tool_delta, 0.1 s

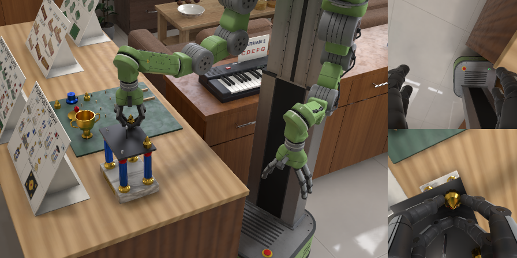R -182 980 1411, 0 100 4, 99 0 12, 20, tips 19 -17 146, 18 19 146, -18 7 143, -18 -5 142. L 346 1048 1196, 0 100 0, -78 0 63, 126, tips 18 74 147, 18 -74 147, -18 -74 147, -18 74 147. Base. Camera 1956, 2 58 82, 100 -4 0

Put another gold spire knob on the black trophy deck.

R502491500499500557485t500514494i500478491m500493496r500507497 L500500500 B500500500
